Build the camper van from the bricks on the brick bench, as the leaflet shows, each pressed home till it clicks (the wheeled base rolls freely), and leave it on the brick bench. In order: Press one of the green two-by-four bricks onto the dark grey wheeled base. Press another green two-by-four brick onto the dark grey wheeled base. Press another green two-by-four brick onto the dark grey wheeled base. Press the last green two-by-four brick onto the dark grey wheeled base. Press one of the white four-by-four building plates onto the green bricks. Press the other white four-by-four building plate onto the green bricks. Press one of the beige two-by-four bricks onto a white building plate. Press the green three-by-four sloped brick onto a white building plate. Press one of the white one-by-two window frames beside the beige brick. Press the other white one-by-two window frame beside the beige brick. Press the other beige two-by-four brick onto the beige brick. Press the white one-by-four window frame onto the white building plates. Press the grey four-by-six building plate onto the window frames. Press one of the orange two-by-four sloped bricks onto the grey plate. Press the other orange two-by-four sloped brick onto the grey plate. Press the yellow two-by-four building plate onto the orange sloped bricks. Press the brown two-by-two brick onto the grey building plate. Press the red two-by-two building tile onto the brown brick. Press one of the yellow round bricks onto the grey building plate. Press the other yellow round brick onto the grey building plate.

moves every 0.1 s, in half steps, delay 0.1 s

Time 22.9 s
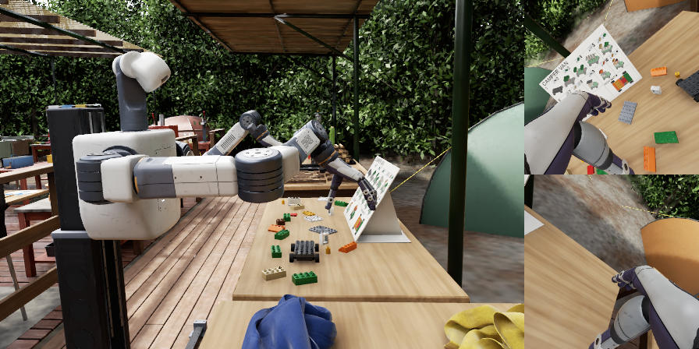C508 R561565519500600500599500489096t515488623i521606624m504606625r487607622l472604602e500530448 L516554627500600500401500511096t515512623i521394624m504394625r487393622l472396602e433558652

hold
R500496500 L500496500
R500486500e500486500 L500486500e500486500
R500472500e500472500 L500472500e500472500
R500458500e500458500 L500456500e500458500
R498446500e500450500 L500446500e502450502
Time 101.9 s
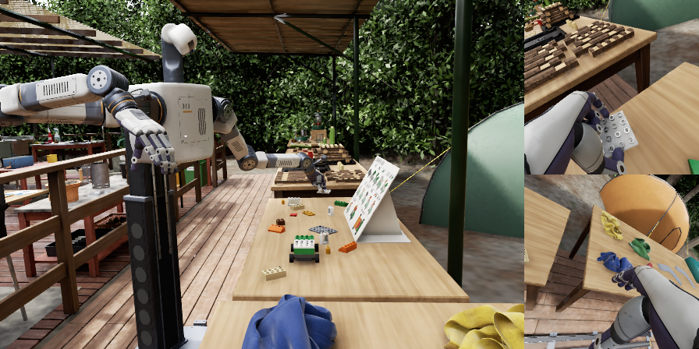C508 R438528475500600500588500452096t515488623i521606624m504606625r487607622l472604602e337488505 L581603770534593488466500406035t516487611i515419613m506456567r491460559l479460554e481550717

L500490500
hold
Lm500499498r500499499l500499499
hold
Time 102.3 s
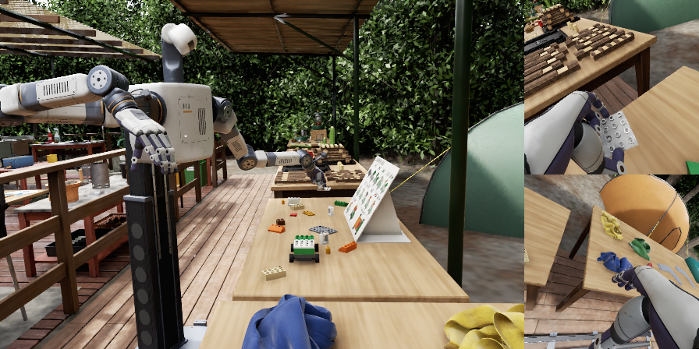C508 R438528475500600500588500452096t515488623i521606624m504606625r487607622l472604602e337488505 L581601770534593488466500406035t516488611i515419613m506456563r490459557l478458552e481550717

L500500498
L496500480500504500500r500499499
L489498456500510500500e466512502
L479498422500516500500
L473496396500522500500
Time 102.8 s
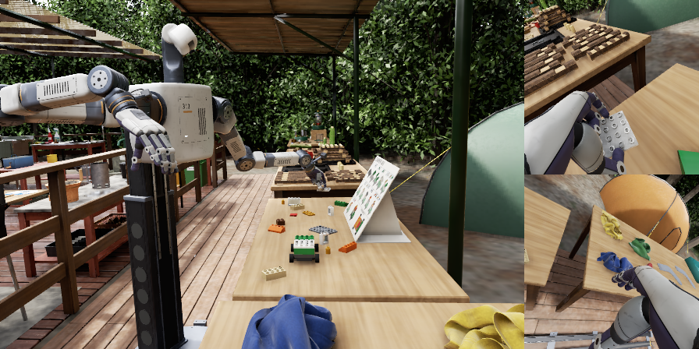C508 R438528475500600500588500452096t515488623i521606624m504606625r487607622l472604602e337488505 L580601765533593487463500407036t516488611i515419613m506455562r490458556l478458551e478551717

L468496374500526500500
L468494366498528500500
L466496360498528500500e438522485
L466496360498528500500e444516487
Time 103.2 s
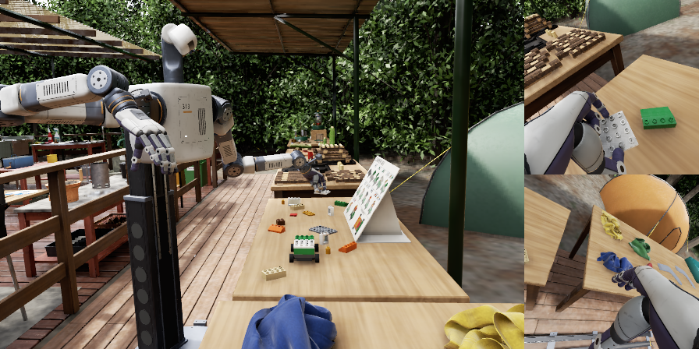C508 R438528475500600500588500452096t515488623i521606624m504606625r487607622l472604602e337488505 L574600741531593482448500414036t516488611i515419613m506455562r490458556l478458551e465557714

L466498358500528500500
L466496360498530500500
L466496358498530502500
L468496362498530502500e472512484
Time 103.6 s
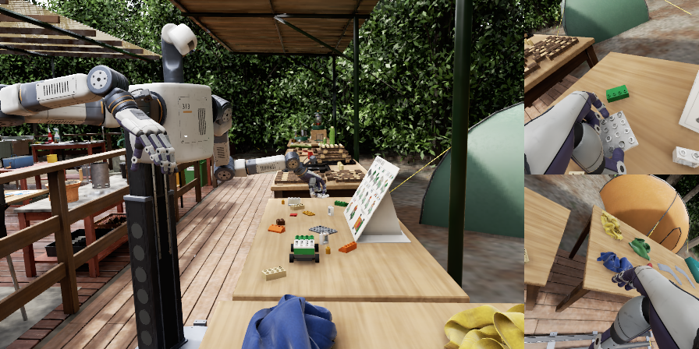C508 R438528475500600500588500452096t515488623i521606624m504606625r487607622l472604602e337488505 L568599714527593476433500426036t515488611i515419613m506455562r490458556l478458551e455561711

L468496360500528500500e478512484
L468496360500528500500
L466496358498528500500
L466496360498530500500
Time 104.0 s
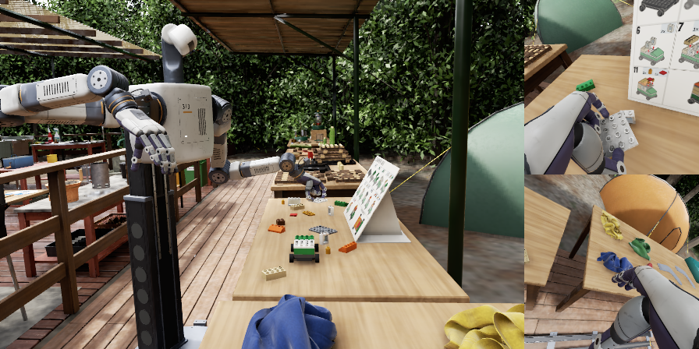C508 R438528475500600500588500452096t515488623i521606624m504606625r487607622l472604602e337489505 L561598687522594472421500439036t515488611i515419613m506455562r490458556l478458551e451563707

L466496360498530500500
L468496362500528500500e508516474
L468496362498528500500
L468494360498528500500
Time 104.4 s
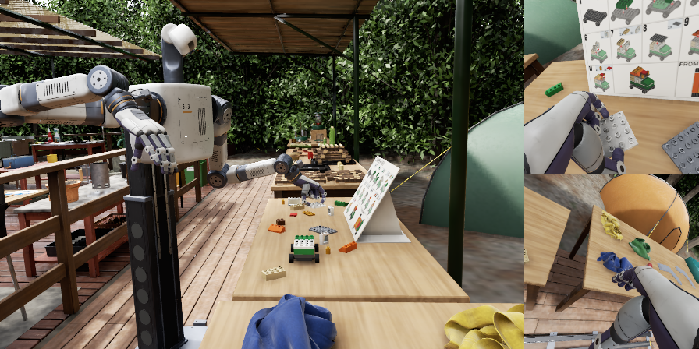C508 R438528475500600500588500452096t515488623i521606624m504606625r487607622l472604602e337489505 L555597660516593468411500455036t515488611i515419613m506455562r490458556l478458551e450567701

L466494360498528500500
L466494358500528500500
L468496362500530500500e531522450
L468496362500530502500e535522447
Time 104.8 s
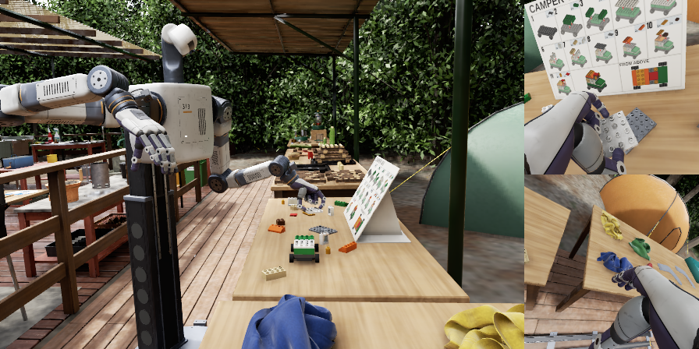C508 R438528475500600500588500452096t515488623i521606624m504606625r487607622l472604602e337488505 L548596633510593466404500472036t515488611i515419613m506455562r490458556l478458551e454572693

L468496362500528502500e535520439
L468496362498528500500e533520432
L468496360498528500500e531518428
L466496360498528500500e547512435
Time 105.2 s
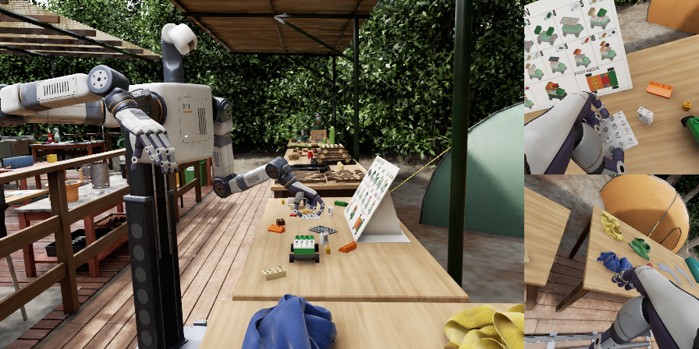C508 R438528475500600500588500452096t515488623i521606624m504606625r487607622l472604602e337488505 L542596606503593464400500491036t515488611i515419613m506455562r490458556l478458551e460576681

L468494366500526500500e557504443
L470494380500524500500e565498455
L479496408500520500500e558494469
L485498438498514500500e542496477
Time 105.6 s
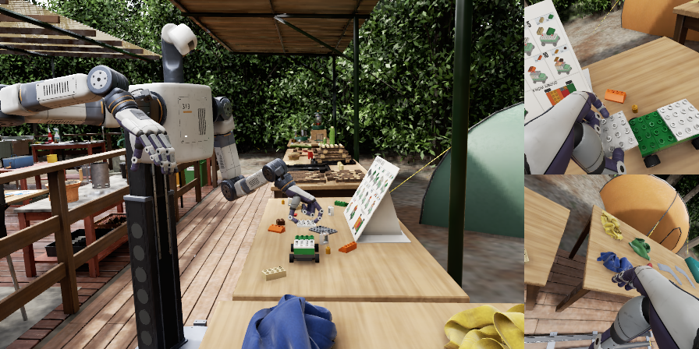C508 R438528475500600500588500452096t515488623i521606624m504606625r487607622l472604602e337488505 L536595581497593465400500508036t515488611i515419613m506455562r490458556l478458551e470577670

L494500470e520498488
hold
hold
hold
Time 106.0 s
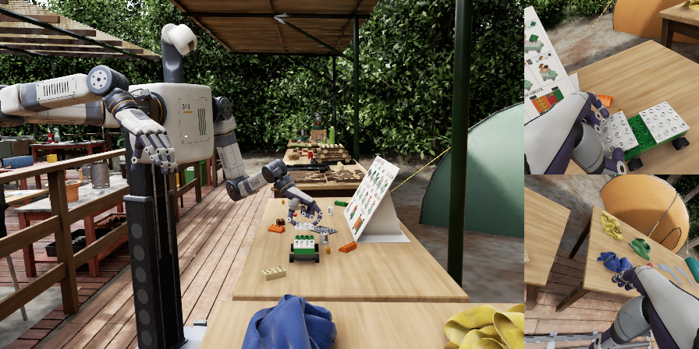C508 R438528475500600500588500452096t515488623i521606624m504606625r487607622l472604602e337489505 L535594576496593464401500512036t515488611i515419613m506455562r490458556l478458551e476577666

L496510484
L494518466500502500500e512498484
L491524458e524494486
L496524468e522494490
L498522482
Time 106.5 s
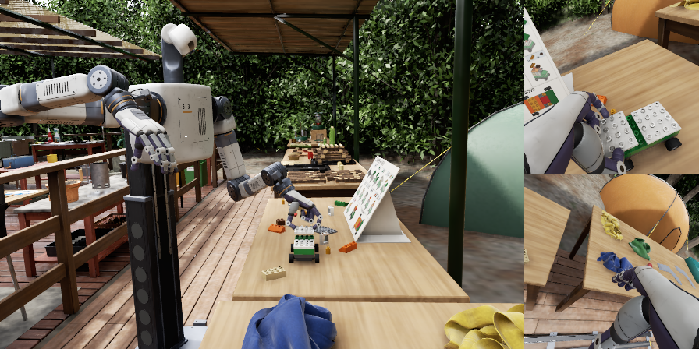C508 R438528475500600500588500452096t515488623i521606624m504606625r487607622l472604602e337488505 L534597571495593464401500513036t515488611i515419613m506455562r490458556l478458551e478576664

L498516490
L500508496
L498504496
L500504496
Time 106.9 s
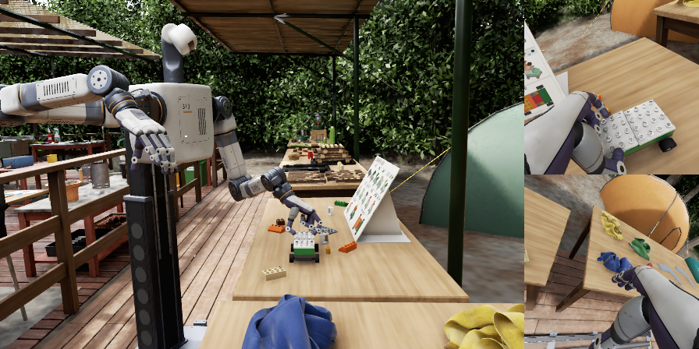C508 R438528475500600500588500452096t515488623i521606624m504606625r487607622l472604602e337488505 L533601568495593464401500513036t515488611i515419613m506455562r490458556l478458551e478576663

L500506498
hold
L500502500
hold
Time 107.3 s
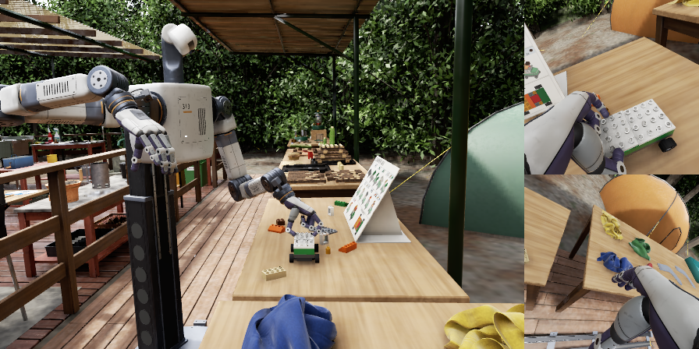C508 R438528475500600500588500452096t515488623i521606624m504606625r487607622l472604602e337488505 L533601567495593464401500513036t515488611i515419612m506455562r490458556l478458551e478576663

hold
hold
L500502500t501481496i503519495m500500501r500500501
L500506500t502471492i505528490l501501500
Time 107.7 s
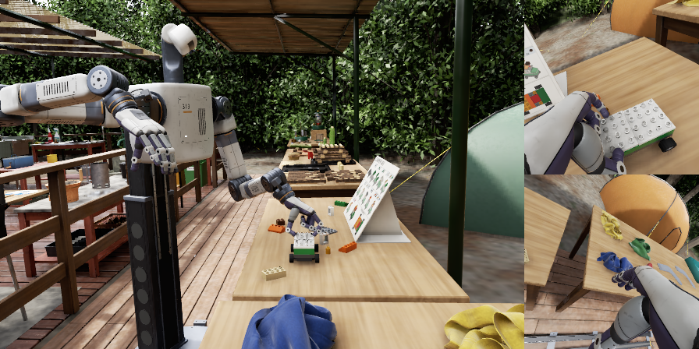C508 R438528475500600500588500452096t515488623i521606624m504606625r487607622l472604602e337488505 L533601567495593464401500513036t515488611i515419612m506455562r490458556l478458551e478576663

L500510500t502469491i505530488r500499500
L500516500
L500522500
L500528502m500500499l500499500
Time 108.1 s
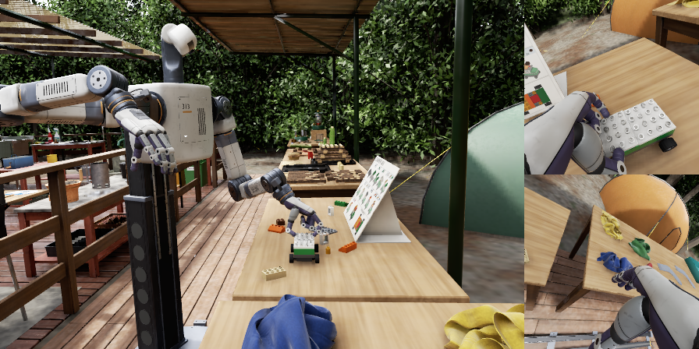C508 R438528475500600500588500452096t515488623i521606624m504606625r487607622l472604602e337488505 L533601567496593464401501513035t516488611i515419612m506455563r490457556l479459551e478576663

L500536502
L500540504
L500546504
L500552506
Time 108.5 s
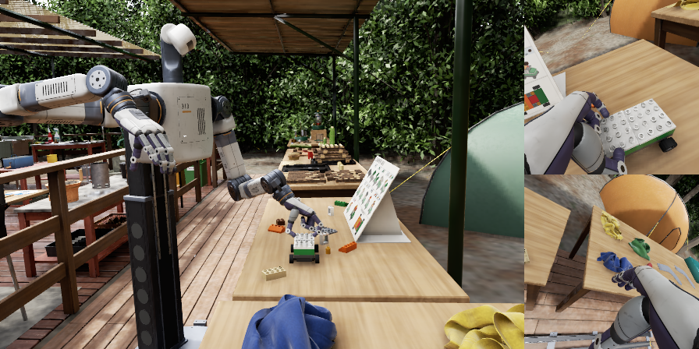C508 R438527475500600500588500452096t515488623i521606624m504606625r487607622l472604602e337488505 L533602567496593462401502514036t517488611i516419612m506455562r490457556l478458551e478576663

L500558506
L500558506
hold
L500556508
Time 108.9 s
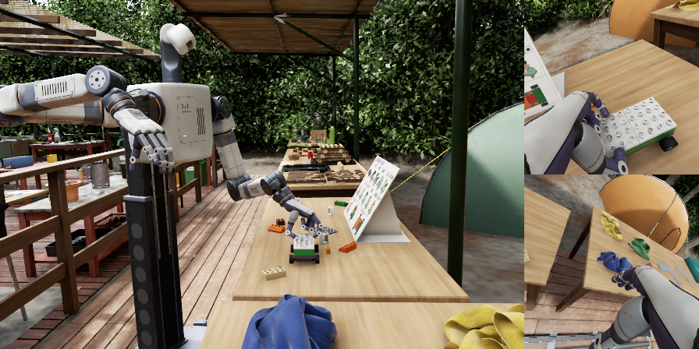C508 R437527476500600500588500452096t515488623i521606624m504606625r487607622l472604602e337488505 L533603566497592462401503514036t518488611i516419611m506455562r490457556l478458551e477576663

hold
hold
Lt500468492i503529491
hold
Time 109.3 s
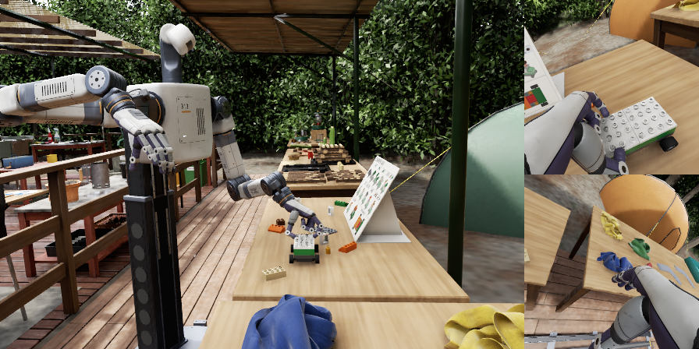C508 R437527476500600500588500452096t515488623i521606624m504606625r487607622l472604602e337488505 L534603566497592462401503514036t518489610i516419610m506455562r490457556l478458551e477576663

hold
hold
hold
hold
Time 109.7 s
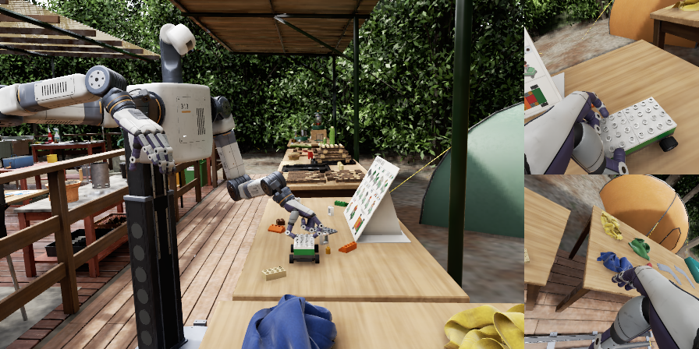C508 R437527476500600500588500452096t515488623i521606624m504606625r487607622l472604602e337488505 L534603567497592462401503515037t518489610i516419610m506455562r490457556l478458551e477576663

L498526506t500482498i502517497
L498500506t500498500i500502500
L498496504t500502502i500498503
L498494500t500505506i500496507
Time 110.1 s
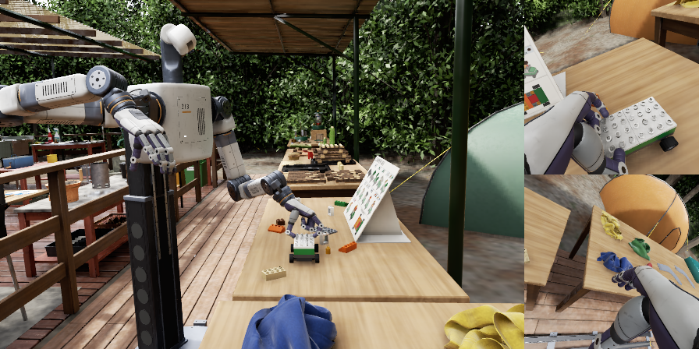C508 R438528475500600500588500452096t515488623i521606624m504606625r487607622l472604602e337489505 L534603567496593464401501514037t517489610i516419610m506455562r490457556l478458551e477577663

L498486506t500508511i500492513m500501502r500501502l500501501e506496504
L498478516500496500500t499516512i501478510m500501506r500502503l500502503e506496510
L505480542502494500500t498519506i501483506m500500507r500503505l501502506
L507488570506488500500t499514502i500489502m500500506r500502506l500501504
